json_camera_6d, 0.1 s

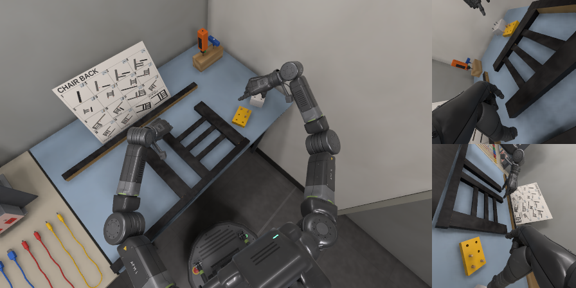R 165 -215 953, -12 18 98, -98 13 -14, 70, tips 15 -12 123, 15 103 125, 6 44 74, -10 40 67, -21 39 60. L -250 -43 957, -31 19 93, -68 64 -36, 46, tips 15 -5 125, 15 -88 125, 6 -43 75, -10 -40 66, -21 -39 60. Base. Camera 930, 7 -42 -90
{"right": {"position": [0.165, -0.215, 0.953], "rotation": [0.154, 0.975, -0.160, -0.981, 0.131, -0.143], "gripper": 0.070, "thumb": [0.015, -0.012, 0.123], "index": [0.015, 0.103, 0.125], "middle": [0.006, 0.044, 0.074], "ring": [-0.010, 0.040, 0.067], "little": [-0.021, 0.039, 0.060]}, "left": {"position": [-0.250, -0.043, 0.957], "rotation": [0.668, 0.741, 0.066, -0.679, 0.643, -0.355], "gripper": 0.046, "thumb": [0.015, -0.005, 0.125], "index": [0.015, -0.088, 0.125], "middle": [0.006, -0.043, 0.075], "ring": [-0.010, -0.040, 0.066], "little": [-0.021, -0.039, 0.060]}, "base": [0.000, 0.000, 0.000]}

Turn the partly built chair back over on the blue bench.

{"right": {"position": [0.165, -0.215, 0.953], "rotation": [0.154, 0.975, -0.160, -0.981, 0.131, -0.143], "gripper": 0.070, "thumb": [0.015, -0.012, 0.123], "index": [0.015, 0.106, 0.124], "middle": [0.006, 0.044, 0.074], "ring": [-0.010, 0.040, 0.066], "little": [-0.021, 0.039, 0.060]}, "left": {"position": [-0.245, -0.061, 0.972], "rotation": [0.648, 0.758, 0.068, -0.698, 0.627, -0.346], "gripper": 0.046, "thumb": [0.015, -0.005, 0.125], "index": [0.015, -0.088, 0.125], "middle": [0.006, -0.043, 0.074], "ring": [-0.010, -0.040, 0.066], "little": [-0.021, -0.039, 0.060]}, "base": [0.000, 0.000, 0.000]}
